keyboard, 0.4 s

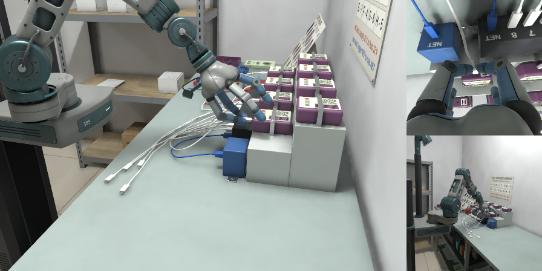R 107 354 847, 61 77 -15, 74 -49 46, 70, tips 0 -15 157, 20 0 156, 0 74 160, -80 0 160. Base. Camera 1276, 0 44 90, 100 1 0

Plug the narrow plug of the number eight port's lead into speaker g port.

> d4 x15
